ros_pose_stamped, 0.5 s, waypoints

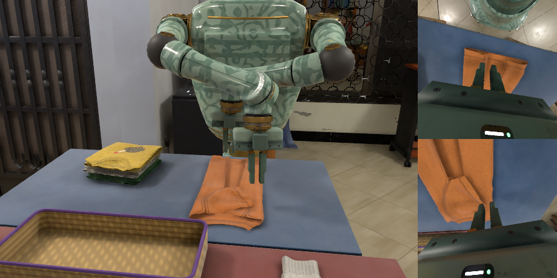R 539 51 70, 15 3 -99, -19 98 0, 12. L 290 -36 50, 0 -2 -100, 0 100 -2, 13. Base. Camera 1334 49 437, -94 -13 -32, -14 99 0
right_pose: {position: {x: 0.5393, y: 0.0508, z: 0.0697}, orientation: {x: -0.094, y: 0.993, z: 0.006, w: 0.077}}
right_gripper: {position: 0.0120}
left_pose: {position: {x: 0.2898, y: -0.0357, z: 0.0501}, orientation: {x: -0.001, y: -1.000, z: 0.009, w: 0.002}}
left_gripper: {position: 0.0130}
base: {forward: 0.0000, left: 0.0000, turn_left: 0.000}

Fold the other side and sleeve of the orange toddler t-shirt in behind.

right_pose: {position: {x: 0.5392, y: 0.0478, z: 0.0762}, orientation: {x: -0.082, y: 0.994, z: 0.006, w: 0.068}}
left_pose: {position: {x: 0.2915, y: -0.0399, z: 0.0542}, orientation: {x: -0.004, y: -1.000, z: -0.003, w: 0.004}}
left_gripper: {position: 0.0111}
